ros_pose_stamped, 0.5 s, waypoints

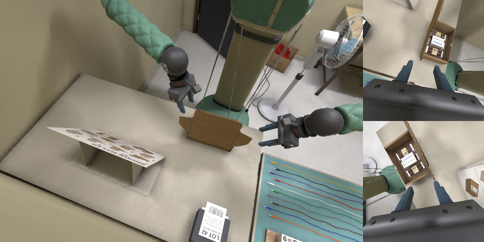R 661 -115 1028, -3 27 -96, 99 -12 -6, 53. L 637 203 1003, 8 -56 -82, -97 -25 7, 53. Base. Camera 1101 49 1641, -50 -20 -84, -45 89 5
right_pose: {position: {x: 0.6609, y: -0.1147, z: 1.0277}, orientation: {x: -0.743, y: -0.655, z: -0.080, w: 0.114}}
right_gripper: {position: 0.0528}
left_pose: {position: {x: 0.6371, y: 0.2035, z: 1.0034}, orientation: {x: 0.761, y: -0.578, z: 0.211, w: 0.207}}
left_gripper: {position: 0.0534}
base: {forward: 0.0000, left: 0.0000, turn_left: 0.000}

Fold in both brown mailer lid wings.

right_pose: {position: {x: 0.7024, y: -0.1279, z: 1.0410}, orientation: {x: -0.645, y: -0.749, z: -0.074, w: 0.133}}
left_pose: {position: {x: 0.6478, y: 0.2062, z: 1.0010}, orientation: {x: 0.729, y: -0.613, z: 0.213, w: 0.219}}
base: {forward: 0.0001, left: 0.0000, turn_left: 0.000}
